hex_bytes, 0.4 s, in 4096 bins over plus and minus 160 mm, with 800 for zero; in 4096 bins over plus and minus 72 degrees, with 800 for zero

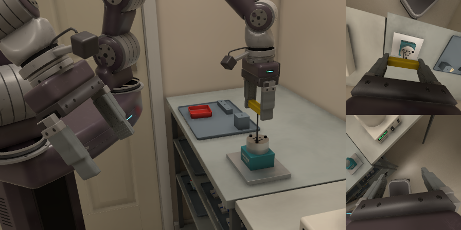R -109 223 433, 48 87 -10, -34 8 -94, 94. L 190 320 785, 0 100 1, -24 -1 97, 75. Base. Camera 503, -3 38 92, 100 7 0

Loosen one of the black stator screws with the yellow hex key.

8008008008008008000007F87F37FE7FE8002AD4EF800800800
